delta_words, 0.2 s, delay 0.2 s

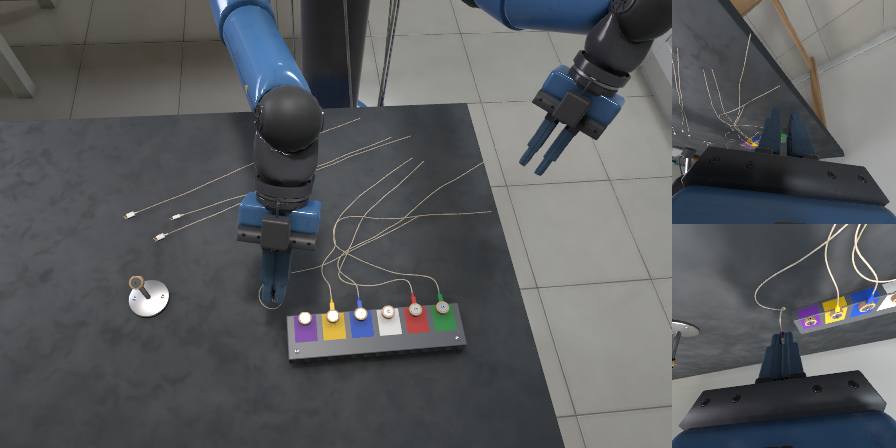R -49 625 240, -8 76 -64, 99 1 -12, 5. L 313 576 425, -27 91 -33, 77 1 -63, 14. Camera 691, 4 88 48, 100 -5 0

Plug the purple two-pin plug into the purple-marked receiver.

R right 36 down 18 away 6 ccw 12 close 5 L right 0
